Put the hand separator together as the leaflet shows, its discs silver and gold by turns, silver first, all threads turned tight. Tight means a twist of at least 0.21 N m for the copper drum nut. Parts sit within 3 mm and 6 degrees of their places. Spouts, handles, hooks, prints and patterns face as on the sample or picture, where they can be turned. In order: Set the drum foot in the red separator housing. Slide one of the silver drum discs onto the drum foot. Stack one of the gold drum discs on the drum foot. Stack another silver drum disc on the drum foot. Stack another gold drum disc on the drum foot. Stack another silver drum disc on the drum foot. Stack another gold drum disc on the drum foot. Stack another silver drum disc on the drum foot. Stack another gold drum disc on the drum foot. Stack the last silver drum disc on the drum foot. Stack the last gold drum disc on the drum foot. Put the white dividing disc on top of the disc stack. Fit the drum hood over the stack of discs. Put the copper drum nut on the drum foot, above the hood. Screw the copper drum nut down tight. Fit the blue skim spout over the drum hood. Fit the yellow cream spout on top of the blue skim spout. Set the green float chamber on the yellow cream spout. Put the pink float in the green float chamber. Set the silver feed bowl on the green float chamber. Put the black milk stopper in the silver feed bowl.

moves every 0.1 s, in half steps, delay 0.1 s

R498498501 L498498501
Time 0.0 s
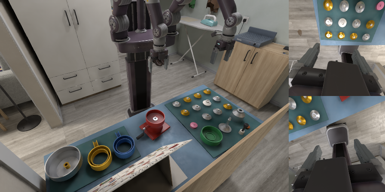C540 R518613447500600500406500466094e491495471 L611603453499600500406500465094e579498492

B505500498
B517499492
B532497485
B540496481
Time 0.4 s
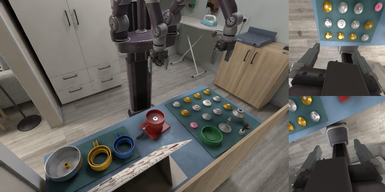C540 R517612443500600499405500468094e491495465 L611602447499600500405499467094e580498484

B539496481
B529497486
hold
hold
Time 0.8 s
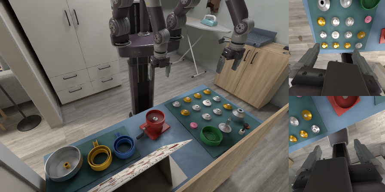C540 R517614426500600501404500472094e491495454 L611604426499600502404500471094e581498470

hold
hold
hold
hold
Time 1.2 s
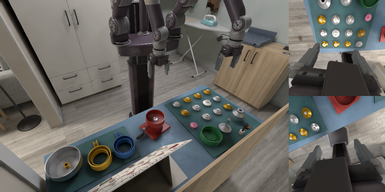C540 R517613430500600500404500471094e492495454 L610603430499600500404499471094e581498470

hold
hold
hold
hold
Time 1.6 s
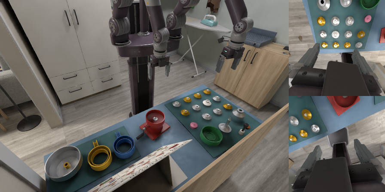C540 R517613429500600500404500472094e491495454 L611603429499600501404499471094e581498470

hold
R498504498 L498504498
R498512498e500514500 L498512498e500514498
R498526502e500528502 L498524502e500528500
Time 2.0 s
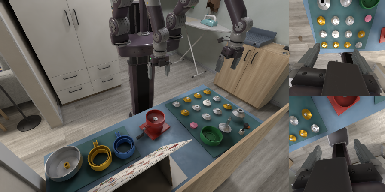C540 R517615428500600500404500471094e492496453 L611605428499600501404499471094e581499470

R497538503e500540500 L497536503e500540500
R497548503e505546495 L497546503e503546497
R498548502e505548495 L498548502e503548497
R498546500e503546497 L498548502e501548496
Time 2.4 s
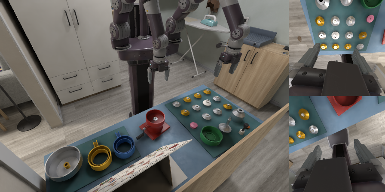C540 R517625429500600500404500471094e492505453 L611615429499600501404499471094e581508469

R498544502e500544500 L498544502e500546498
R498542502e500544500 L498540502e500544500
R498540502e500544500 L498540502e500544500
R498540502e500544500 L498540502e500544500
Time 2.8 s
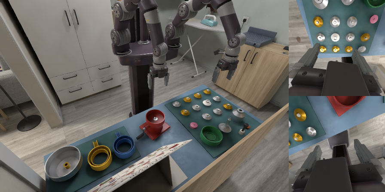C540 R517633429500600500404500471094e492514453 L611623429499600501404499471094e581517469

R498540502e500544500 L498540502e500544500
R498542502e500544500 L498540502e500544500
R498542502e500544500 L498540502e500544500
R498542502e500544500 L498542502e500544498
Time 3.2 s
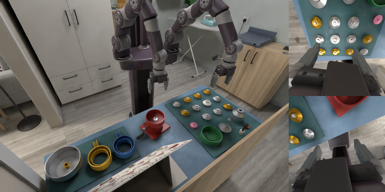C540 R517643429500600500404500471094e492523453 L611633429499600501404499471094e581526469

R498540502e500542500 L498540502e500544498
R498536502e498540502 L498536502e500540502
R500526502e495534505 L498526502e497536503
R500514502e495520505 L498512502e497522503
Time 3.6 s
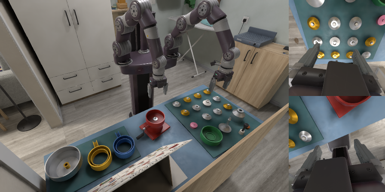C540 R517650429500600500404500471094e492531454 L611640429499600501404499471094e581535470

hold
hold
hold
hold
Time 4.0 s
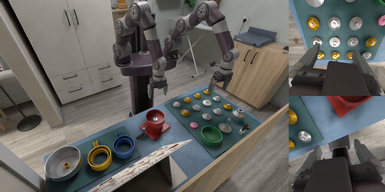C540 R517650429500600500404500471094e491532454 L611640429499600501404499471094e581535470

R498486502 L498486498500500500460
R494468501 L501474488498498500460
R482442500 L506480456495496497460
R464428498498500498500 L511496423491492494484
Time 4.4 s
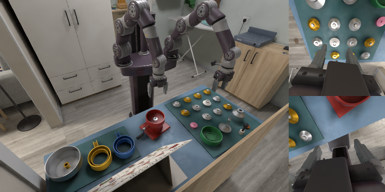C540 R516644429500600500404500471094e488529457 L611637425500600499405500470054e580535469

R432438493495502497500 L515510397489488493500
R404460489495506497500 L517518385487486493500
R388480487493508496500 L516522381487484493500
R382490488492510498500 L518524383485484495500
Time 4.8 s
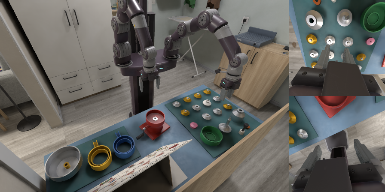C540 R499635426504600496403503474094e473521464 L615640402505600492408501461039e582547458

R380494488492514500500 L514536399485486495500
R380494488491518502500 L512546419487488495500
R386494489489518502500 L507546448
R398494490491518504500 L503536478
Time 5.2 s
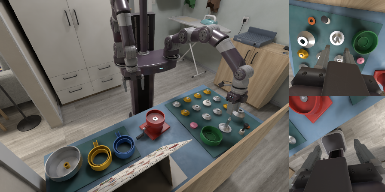C540 R475634423504599490401503485094e463519469 L618649385508599486412501453039e584562449

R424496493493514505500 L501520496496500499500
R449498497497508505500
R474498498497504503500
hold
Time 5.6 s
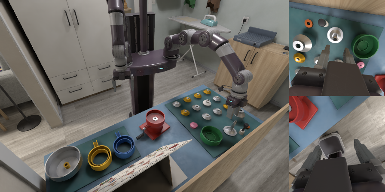C540 R464633422502599486400501492094e460518470 L618651385508598485412500453039e584564448

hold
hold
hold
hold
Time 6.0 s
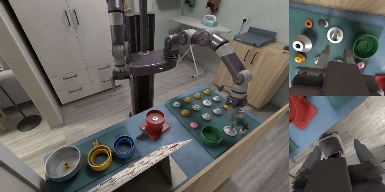C540 R464633422501599486400500492094e460518470 L618651384508598485412500453039e584564448

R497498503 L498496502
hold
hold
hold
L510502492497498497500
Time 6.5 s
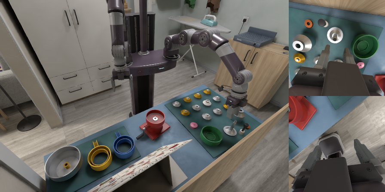C540 R464633422501599486400500492094e460518471 L618651384508598485412500453039e584564448

L520506482493498496500
L526508475491498496500
L524506477493498496500
L515502487495498497500
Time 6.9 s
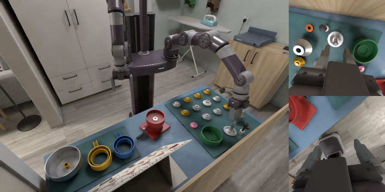C540 R464633422501599486400500492094e460518471 L622653380511597480412500452039e586569447

hold
hold
hold
L500512500
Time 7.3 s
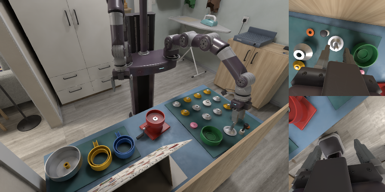C540 R464633422501599486400500492094e460518471 L623653379512597479413500451039e586569447

L500528500
L500548500
L500560500
L500554500
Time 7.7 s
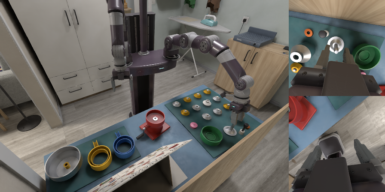C540 R464633422501599486400500492094e460518471 L624662379512597479413500451039e587576445

L500538500
L498518502
hold
hold
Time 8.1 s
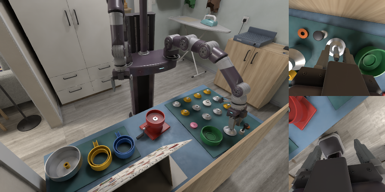C540 R464633422501599486400500492094e460518471 L624668379512597479413500451039e587579445

L500498502
L500498502500500500470
hold
hold
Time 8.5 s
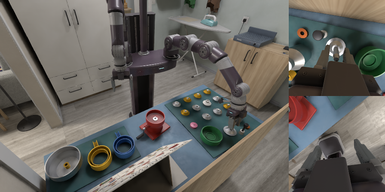C540 R464633422501599486400500492094e460518471 L624668379512597479413500451015e587579445

hold
L500496502
L500484502500500500494
L496468501
L479444503
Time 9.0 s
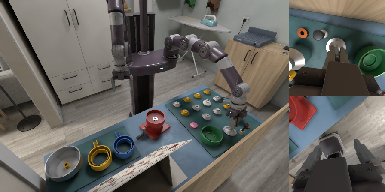C540 R464633422501599486400500492094e460518471 L624666379512597479413500451015e587577445

L456430507
L425436508500498500500
L400454508502496500500
L387466510
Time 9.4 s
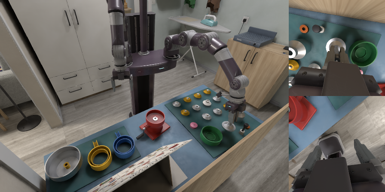C540 R464633422501599486400500492094e460518471 L610654380513597479413500450015e578562447

L385470511502498502500
L385470511
L385470511
L384470513
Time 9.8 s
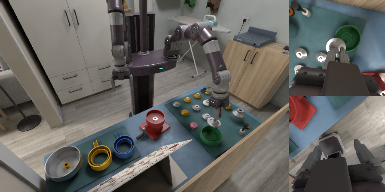C540 R464633422501599486400500492094e460518471 L590649381512597480414500449015e566551449

L383472511
L383472511502502500500
L385472511502504500500
L385470511500504502500
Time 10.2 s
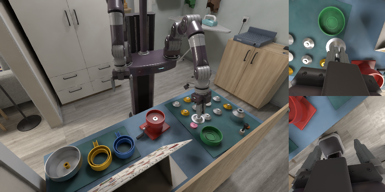C540 R463633422501599486400500492094e460518471 L563643384513597480413501450015e553545451

L385472511498504502500
L383476511500506502500
L383482511500510500500
L381488510500514500500
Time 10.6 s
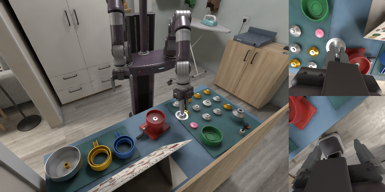C540 R463633422501599486400500492094e460518471 L543638385512597479412501453015e541542454

L383492511500516502500
L389498510500518502500
L401502511500518502500
L426502508500514502500
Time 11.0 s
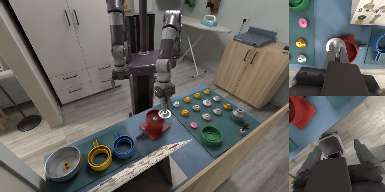C540 R463633422501599486400500492094e460518471 L520638387510597478407501464015e530543456

L454502506500508502500
L477500503
hold
hold
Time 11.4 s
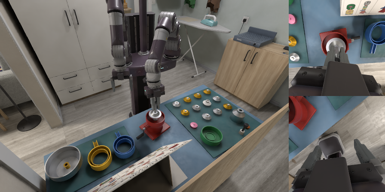C540 R463633422501599486400500492094e460518470 L511638388508597477405500468015e527545456

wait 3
L503498503
hold
hold
L502496502
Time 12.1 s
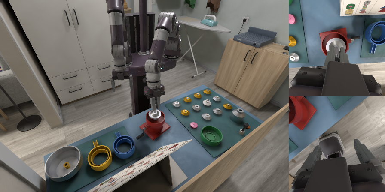C540 R463633422501599486400500492094e460518471 L511638388508597478405500468015e527545456

hold
L502498502
L505504505
L508514508
L507522508
L503528505
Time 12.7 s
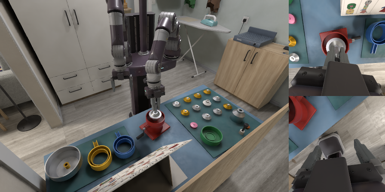C540 R463633422501599486400500492094e460518471 L512641389508597477405500468015e527545455

L502526502
L500520502498504500500
L500508502498518500500
L500506502500532500500
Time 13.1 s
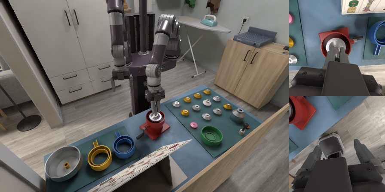C540 R463633422501599486400500492094e460518470 L512645389507597476404500473015e527547454

L502506502502540500500
L502506502500540500500
L502506502500540500500
L500506502500542498500
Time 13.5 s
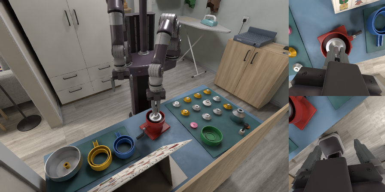C540 R463633422501599486400500492094e460518470 L512645389499597475400499501015e529546454

L500506502500542498500
L501506504500542498500
L501504504500540498500
L501504504500538498500
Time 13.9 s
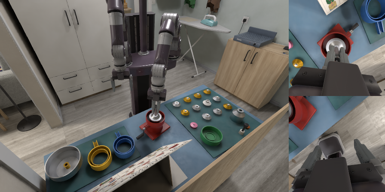C540 R463633422501599486400500492094e460518470 L511645389493597476404500527015e531545454

L502504502500526498500
hold
hold
hold
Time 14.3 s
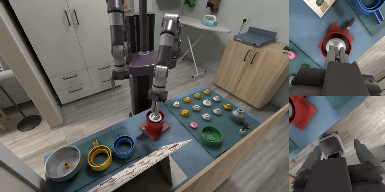C540 R463633422501599486400500492094e460518471 L511646389490597478409500541015e532546453

L503500503500496500500
L503506503500492500500
L503508503500490500500
L503508503500490498500
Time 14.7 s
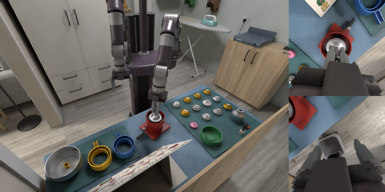C540 R463633422501599486400500492094e460518470 L511647389491597477407500537015e531547453

L503504503
hold
hold
L502502502500504500500
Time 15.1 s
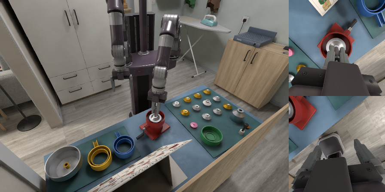C540 R463633422501599486400500492094e460518470 L511648389492597477406500535015e531547453

L502502502500508500500
L502498502500512500500
L502498502498512500500
hold
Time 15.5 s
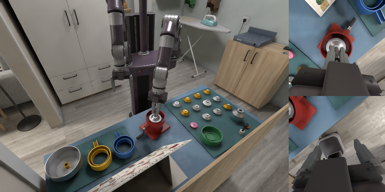C540 R463633422501599486400500492094e460518470 L511648389490597478409500541015e532547453

hold
hold
L502498502500500500540
L502498502500500500540
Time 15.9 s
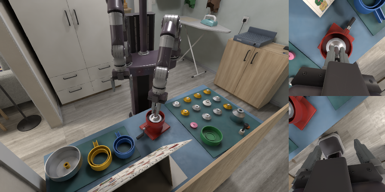C540 R463633422501599486400500492094e460518470 L511648389490597478409500542029e532547453

L502498502500500500540
hold
hold
hold
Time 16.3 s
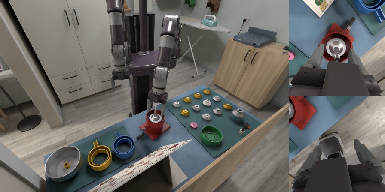C540 R463633422501599486400500492094e460518471 L511648389490597478409500542069e532547453

hold
L506492511
L513486523
L529482545498496500500
L543486563496490499500
Re500500502 L559500577494486501500e525452536
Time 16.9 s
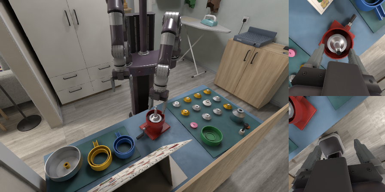C540 R463633422501599486400500492094e460518470 L517646397491597476408501539069e534540458

L569518579492482500500
L575528578492478500500
L577532579492476500500
L577532579491474502500
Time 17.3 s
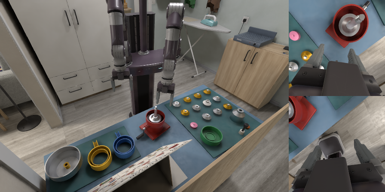C540 R463633422501599486400500492094e460519471 L531650413494595469403502525069e540535464

L577532579491472502500
Re500500502 L579532579491472502500e535504498
L577532577491472502500
L565544566493474503500
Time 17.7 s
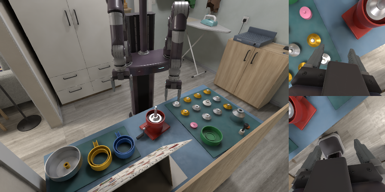C540 R463633422501599486400500492094e460519471 L544656427498593463400501508069e548535464

L548552550494478501500
L528548529496486499500
L513536513
L503518505500498500500
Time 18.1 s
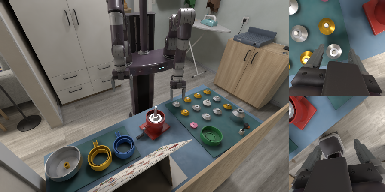C540 R464633422501599486400500492094e460519471 L553666436502591459400500495069e552544458

hold
hold
hold
L500500500
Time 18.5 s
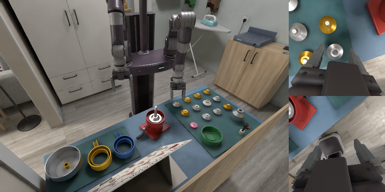C540 R463633422501599486400500492094e460519471 L553667436502591459400500494069e552545458

L502504500
L502512502
L501526504
L501540504
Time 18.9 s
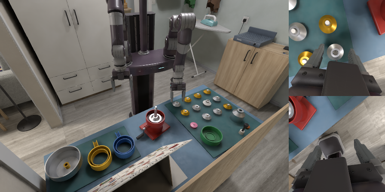C540 R463633422501599486400500492094e460519471 L553671436502591459400500494069e552548456

L501542504
L502532502
L500518500
L500508502
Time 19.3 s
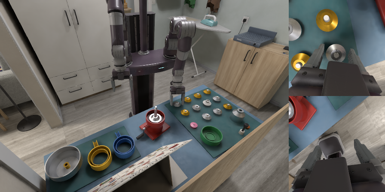C540 R463633422501599486400500492094e460519471 L554677436502591459400500494069e553556452

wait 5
L500498500
hold
hold
hold
L500498502500498500483
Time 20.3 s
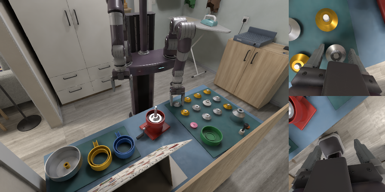C540 R463633422501599486400500492094e460519471 L554677436502591459400500494069e553556452

hold
L500498502500500500500
hold
L500492502
L500480502
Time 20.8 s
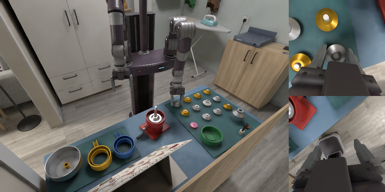C540 R463633422501599486400500492094e460519471 L553677436502591459400500494057e552555452

L497458497500502500500
L490434490500504500500
L475420474500508500500
L455420453500516500500
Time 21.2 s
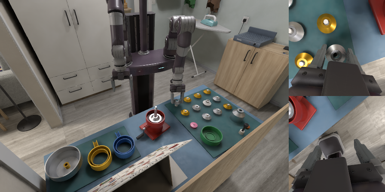C540 R464633422501599486400500492094e460519471 L551665433501591459400500497057e550543459

L443424436500520500500
L438428431500520500500
L438428431500518500500
L438428431500516500500
